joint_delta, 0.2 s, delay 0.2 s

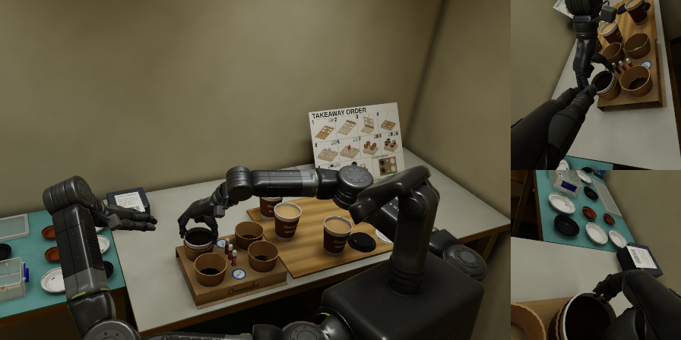R joints 105 -2 -93 63 82 -58 29, 577 161 108, 0 -1 -100, 75 66 0, 75, tips 16 3 125, 24 93 126, 6 93 125, -9 40 58, -21 40 52. L joints 98 63 -59 72 111 -98 -47, 502 399 220, 0 0 -100, -43 90 0, 30, tips 56 -104 75, 26 -143 96, 4 -153 102, -18 -145 97, -40 -123 85. Torso joints 222. Base. Camera -311 611 933, 70 -49 -51, -54 -84 7

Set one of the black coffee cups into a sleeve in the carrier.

R505500507499502493497485t501520500i499489501m500490499r499501499l500501499 L500500500501500500500499t500500500i500500500m500500500l500500500 B500500500
